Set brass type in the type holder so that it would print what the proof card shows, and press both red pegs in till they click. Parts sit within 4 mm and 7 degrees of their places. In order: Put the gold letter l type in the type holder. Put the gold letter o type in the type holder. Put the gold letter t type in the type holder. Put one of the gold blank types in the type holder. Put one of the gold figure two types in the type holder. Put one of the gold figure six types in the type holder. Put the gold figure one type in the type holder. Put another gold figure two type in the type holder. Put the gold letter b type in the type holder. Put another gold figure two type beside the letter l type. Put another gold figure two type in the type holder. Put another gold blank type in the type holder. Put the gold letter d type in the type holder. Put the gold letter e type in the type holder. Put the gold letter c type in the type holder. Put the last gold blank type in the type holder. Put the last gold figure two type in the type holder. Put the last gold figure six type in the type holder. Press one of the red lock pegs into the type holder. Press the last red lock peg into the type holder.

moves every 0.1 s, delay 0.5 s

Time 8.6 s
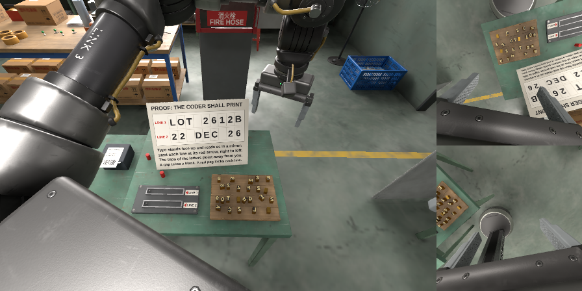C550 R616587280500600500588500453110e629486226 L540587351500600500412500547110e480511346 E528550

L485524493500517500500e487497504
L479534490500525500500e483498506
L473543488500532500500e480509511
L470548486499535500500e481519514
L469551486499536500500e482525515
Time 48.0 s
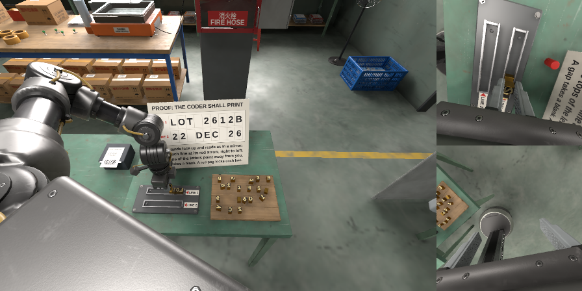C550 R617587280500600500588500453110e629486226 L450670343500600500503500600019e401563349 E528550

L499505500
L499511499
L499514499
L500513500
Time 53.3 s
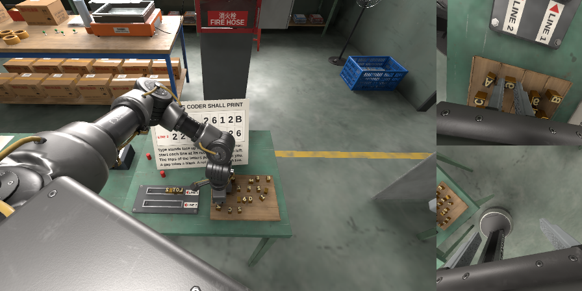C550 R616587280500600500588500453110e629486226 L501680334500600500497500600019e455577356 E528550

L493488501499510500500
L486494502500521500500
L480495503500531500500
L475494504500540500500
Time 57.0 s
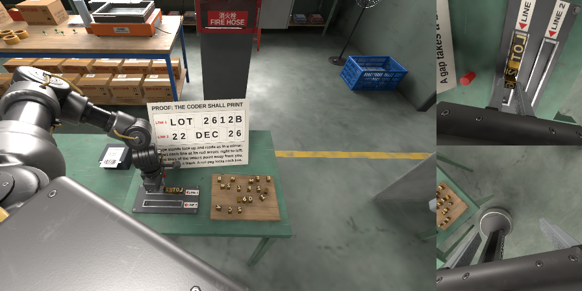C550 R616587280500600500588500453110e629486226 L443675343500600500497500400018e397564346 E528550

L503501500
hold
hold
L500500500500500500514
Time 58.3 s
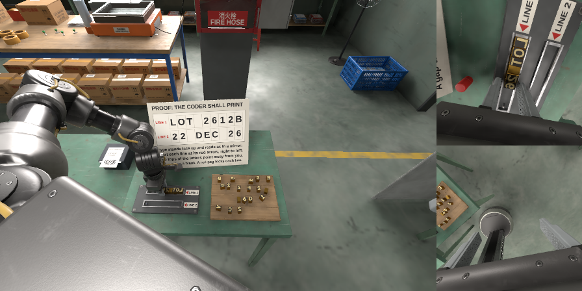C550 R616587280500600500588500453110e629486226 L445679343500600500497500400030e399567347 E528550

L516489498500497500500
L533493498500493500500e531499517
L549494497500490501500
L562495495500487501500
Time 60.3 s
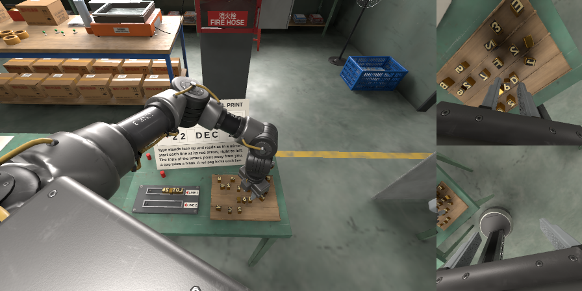C550 R616587280500600500588500453110e629486226 L534672335500600500559500419030e480574351 E528550

hold
hold
L500504500
L500508501
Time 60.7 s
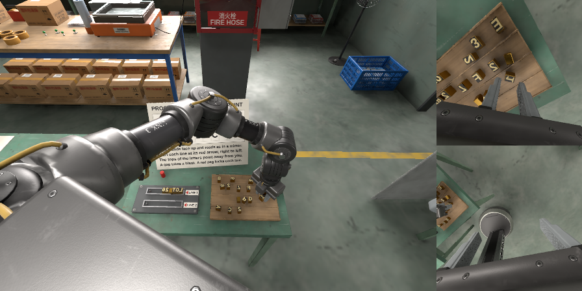C550 R616587280500600500588500453110e629486226 L544674334500600500564500423030e491576344 E528550

L499511500
L500512500
L500511500
L500508500500500500479
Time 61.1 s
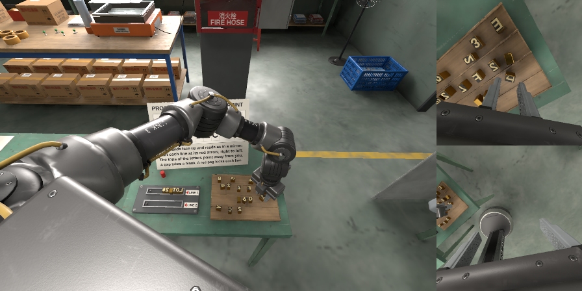C550 R616587280500600500588500453110e629486226 L544674334500600500564500423030e491576344 E528550

hold
hold
hold
hold
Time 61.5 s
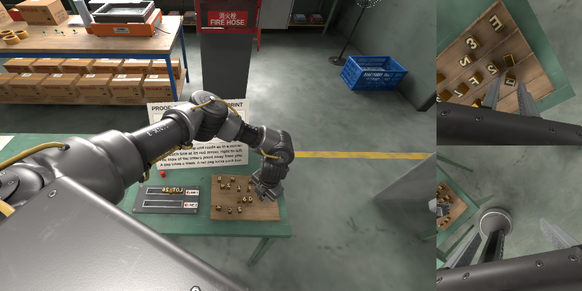C550 R617587280500600500588500453110e629486226 L544678334500600500564500423030e492579343 E528550

L500495500
L500488500
L500481500
L498479500
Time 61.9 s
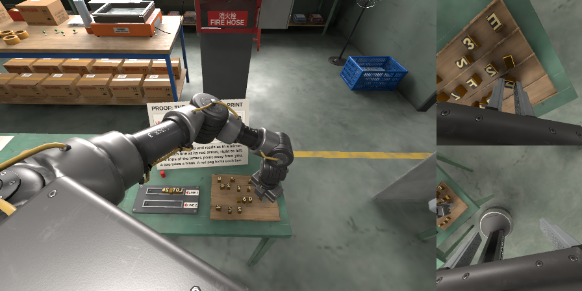C550 R616587280500600500588500453110e629486226 L544680334500600500564500423019e492580343 E528550

L494482501500501500500
L485488501500503500500
L470492503500506500500e475490516
L455493504500509500500
L443493505499511501500
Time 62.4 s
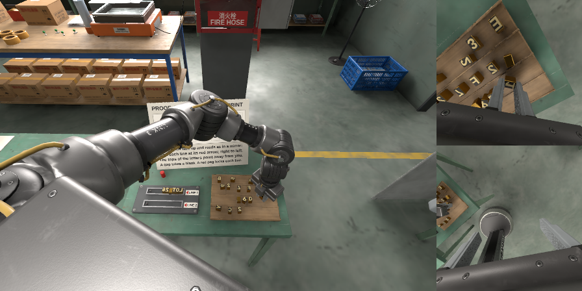C550 R616587280500600500588500453110e629486226 L544676334500600500564500423018e491578344 E528550

L437494505499512501500
L434495505499513500500
L435496505500513500500
L435497505500513500500
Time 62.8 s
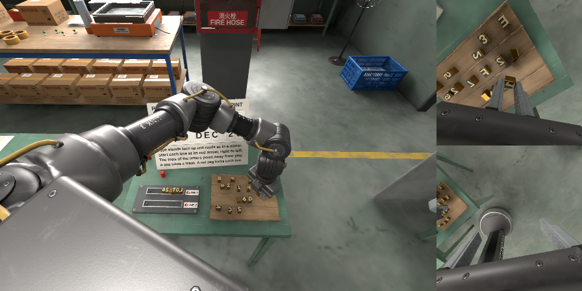C550 R616587280500600500588500453110e629487226 L538670335500600500561500421018e485574348 E528550

L435498505500513501500e441490506
L435499505500513501500
L435500505500513500500
L434501504499513500500
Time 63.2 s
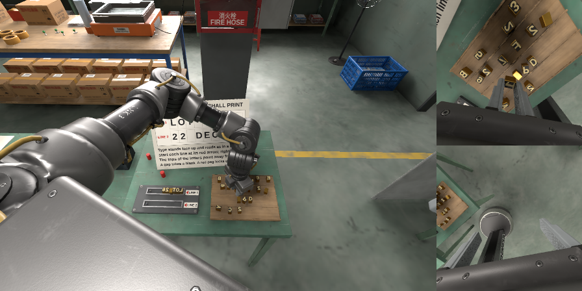C550 R617587280500600500588500453110e629486226 L515668337500600500548500412018e465570356 E528550

L435502505499513500500
L435503505500513500500
L436504505500513500500e437493477
L440505504500512500500e443492475
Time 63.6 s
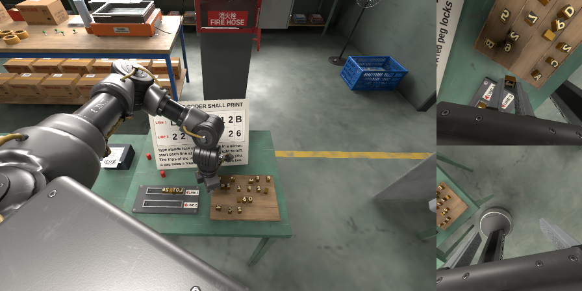C550 R616587280500600500588500453110e629486226 L490667339500600501531500405018e441567359 E528550

L446505504500510500500e451492475
L460506503500508500500
L475506503500505500500
L489504501
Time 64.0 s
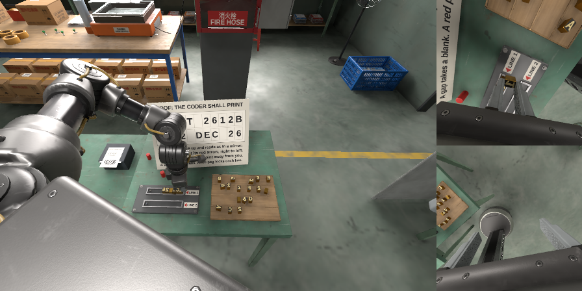C550 R617587280500600500588500453110e629486226 L464668341500600500514500401018e414564354 E528550

hold
L500500500
hold
hold
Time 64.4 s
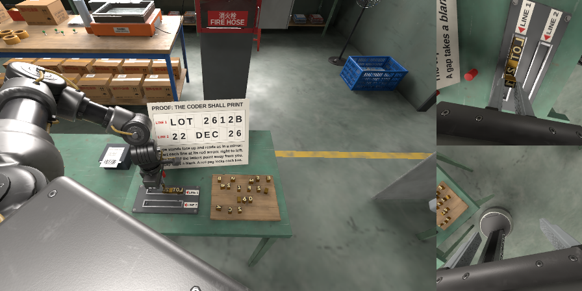C550 R617587280500600500588500453110e629486226 L443670343501600500500500400018e395562345 E528550

L500505500
L500511500
L500514500
L500513500
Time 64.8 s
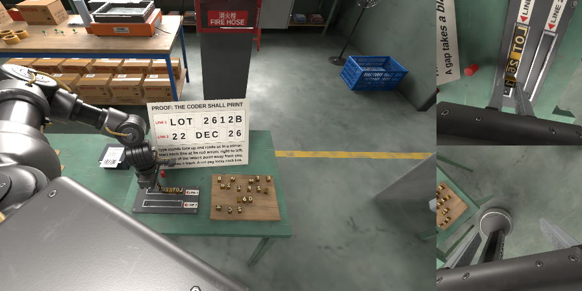C550 R616587280500600500588500453110e629486225 L440671343500600500498500400018e392562343 E528550

L500511500
L500508499
L501505500501501500500
L502503500
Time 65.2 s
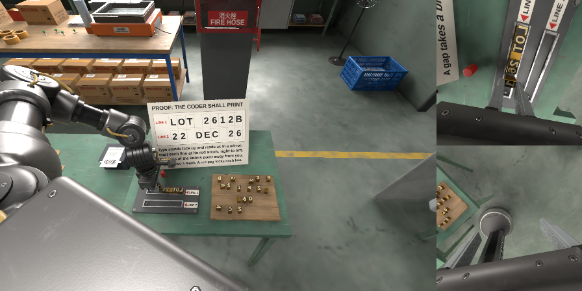C550 R617587280500600500588500453110e629486226 L440673343500600499498499400018e393563344 E528550

L503502500
L504503500
L503503500
hold
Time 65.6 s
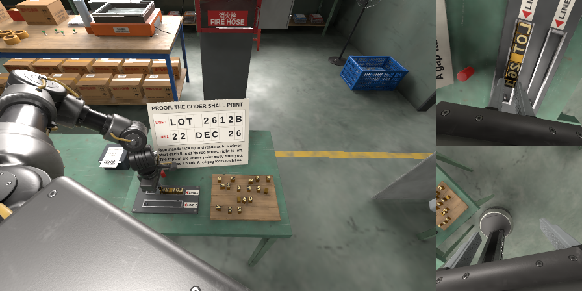C550 R616587280500600500588500453110e629486226 L440677343500600500498500400018e394565344 E528550

hold
L501503500500500500515
L501503500500500500513
hold
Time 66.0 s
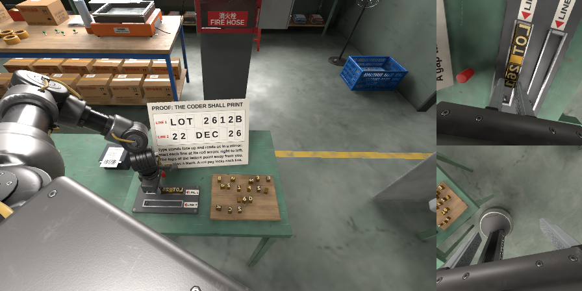C550 R617587280500600500588500453110e629486226 L441678343500600500497500400018e395566345 E528550

hold
hold
hold
L500497499
L500493500
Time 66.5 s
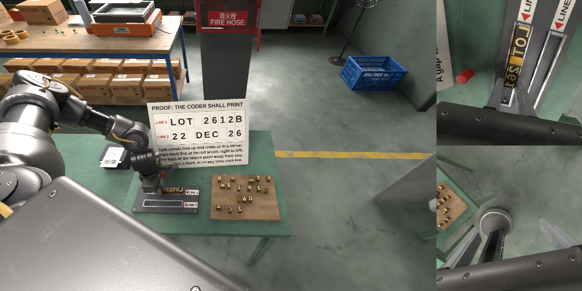C550 R617587280500600500588500453110e629486226 L441678343500600500497500400030e395566345 E528550

L500488500
L500483500
L504483500
L510487500
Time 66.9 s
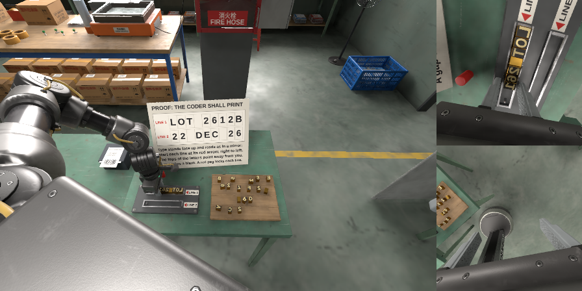C550 R617587280500600500588500453110e629486226 L441679343500600500497500400031e396566345 E528550

L524492500
L542493501e539501522
L557494501e556504527
L566495501e565504527
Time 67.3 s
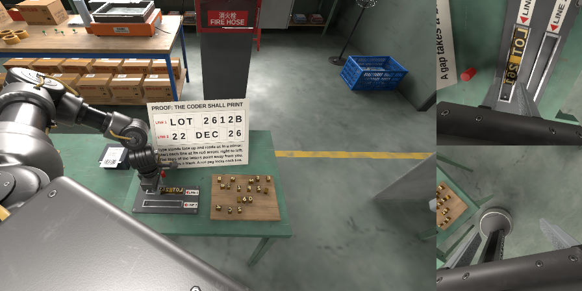C550 R617587280500600500588500453110e629486225 L441673343500600500497500400031e394564344 E528550

L571496502e571506523
L572497502e573505518
L572498501e572506512
L571500501e571506506
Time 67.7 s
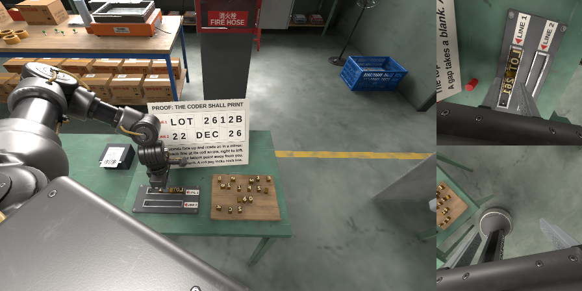C550 R617586280500600500588500453110e630486226 L453670343500600500497500400031e401563349 E528550

L571501501e569505501
L571503501
L572503501
L572505501
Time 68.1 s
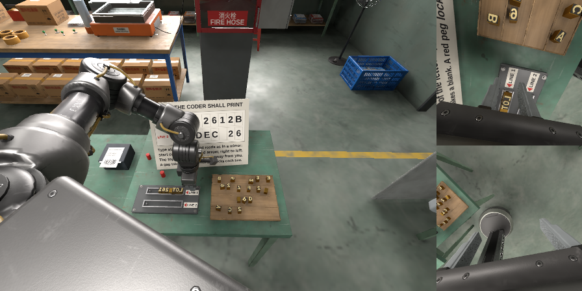C550 R616587280500600500588500453110e629486226 L480669344500600500497500400031e427565358 E528550

L568505501
L563507501
L551507501
L535507501
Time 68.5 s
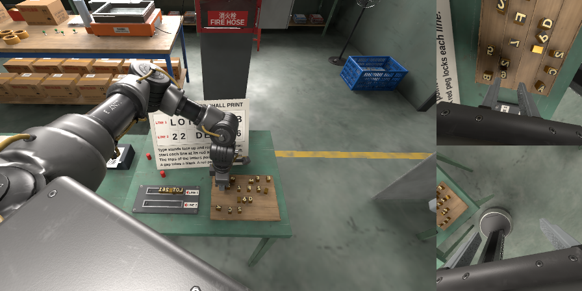C550 R616587280500600500588500453110e629486226 L508670344500600500497500400031e455567359 E528550

L518506501
hold
L501501501
hold
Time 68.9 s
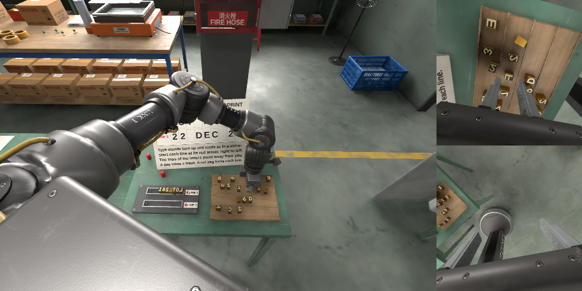C550 R616587280500600500588500453110e629486226 L534672345500600500497500400031e480571352 E528550

L500500500
hold
L500503500
L500507500500499500500
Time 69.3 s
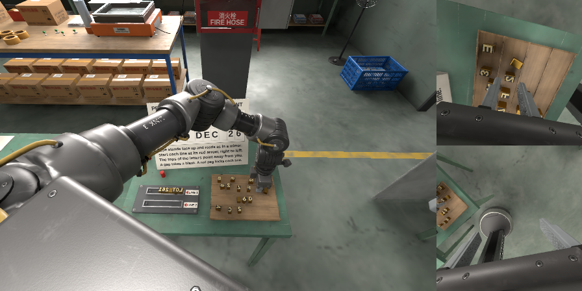C550 R616587280500600500588500453110e629486226 L541674345500600500497500400031e489573347 E528550

L500511500
L500513500
L500511500
L500508500500500500478
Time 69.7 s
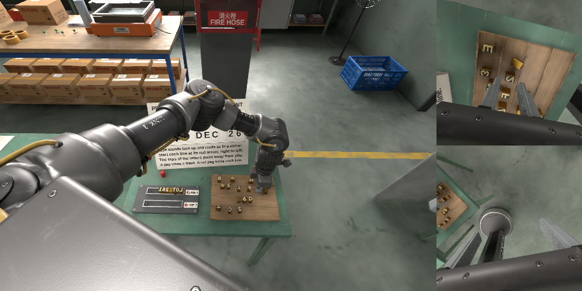C550 R616587280500600500588500453110e629486226 L541674345500600500497500400031e489573347 E528550

hold
hold
hold
hold
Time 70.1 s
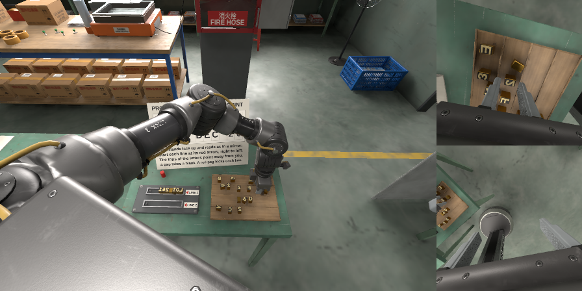C550 R617587280500600500588500453110e629486226 L541678345500600500498500400031e490575345 E528550

L500494500
L500488500
L500481500
L498479500
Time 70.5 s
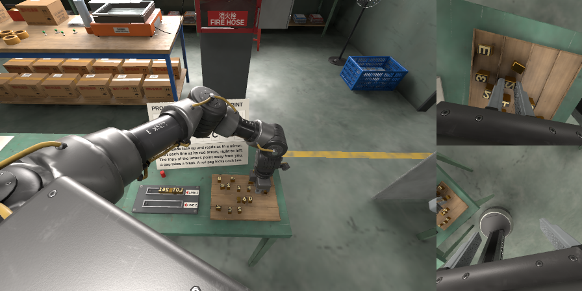C550 R616587280500600500588500453110e629486226 L541680345500600500498500400019e490577345 E528550

L493482499
L485488499
L469492500
L455493500
L443494499
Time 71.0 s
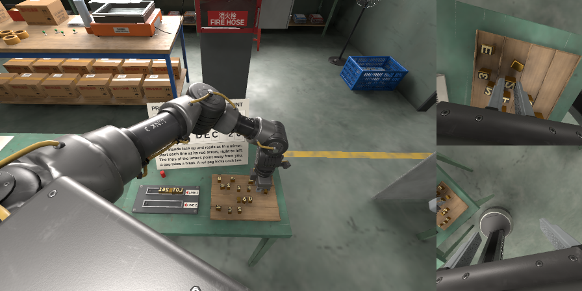C550 R616587280500600500588500453110e629486226 L541676345500600500498500400019e490574346 E528550

L437494499e443490519
L434495499
L434495499
L434497498
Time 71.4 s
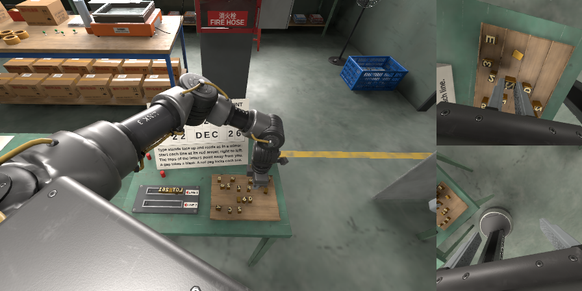C550 R616587280500600500588500453110e629486226 L535670345500600500498500400019e483570350 E528550

L434498498
L434499498
L433500499
L434501499
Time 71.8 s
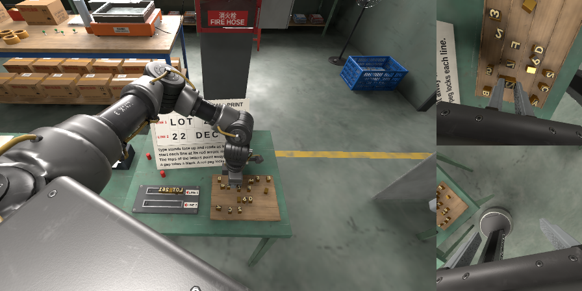C550 R617587280500600500588500453110e629486225 L512668344501600501498501400019e462567358 E528550

L435503499e436492485
L435504498
L435504498
L439504498
